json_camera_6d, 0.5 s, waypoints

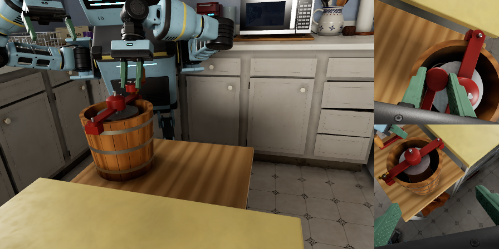R -419 -280 851, 42 89 -17, -71 21 -67, 110. L -159 -114 766, -4 100 -3, -99 -3 15, 31. Base. Camera 477, -5 -92 -40
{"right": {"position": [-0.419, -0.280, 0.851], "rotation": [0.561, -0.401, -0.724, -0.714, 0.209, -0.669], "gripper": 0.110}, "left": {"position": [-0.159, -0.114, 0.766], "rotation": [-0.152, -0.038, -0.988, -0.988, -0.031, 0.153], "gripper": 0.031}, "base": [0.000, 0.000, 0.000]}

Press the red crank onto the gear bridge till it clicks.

{"right": {"position": [-0.418, -0.280, 0.850], "rotation": [0.561, -0.402, -0.724, -0.714, 0.209, -0.669], "gripper": 0.110}, "left": {"position": [-0.217, -0.127, 0.793], "rotation": [-0.153, -0.042, -0.987, -0.987, -0.035, 0.154], "gripper": 0.000}, "base": [0.000, 0.001, 0.000]}
